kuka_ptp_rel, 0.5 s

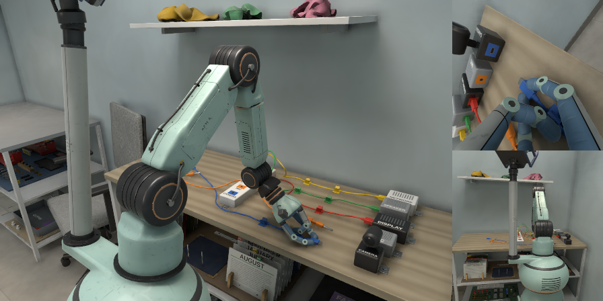R joints 6 35 128 -90 49 -9, 340 -231 14, 1 -77 -64, 1 64 -77, 22, tips 0 30 93, 13 -1 145, -15 1 146. Torso joints 228. Base. Camera -431 -518 622, 73 57 -37, 60 -80 -3

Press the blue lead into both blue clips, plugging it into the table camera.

PTP_REL {A1 10.37, A2 -1.81, A3 -1.25, A4 -8.27, A5 -4.83, A6 -2.09}
GRIP(4.9)
SET_thumb({thumb_x 0.0, thumb_y -0.2, thumb_z 2.0})
